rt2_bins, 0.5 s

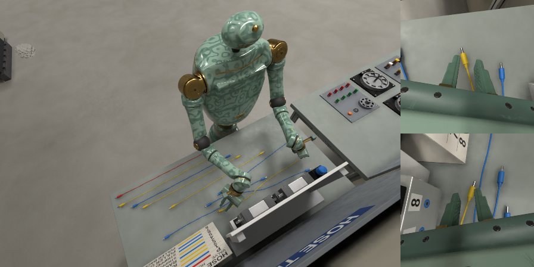R 518 -331 66, 21 -58 -79, -94 -34 0, 26. L 485 259 65, 25 57 -79, 92 -40 0, 26. Base. Camera 630 -458 1132, -47 18 -86, 47 88 -6

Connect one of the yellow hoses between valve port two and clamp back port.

0 130 115 93 129 128 86 196 132 137 95 128 129 163 194 128 128 128
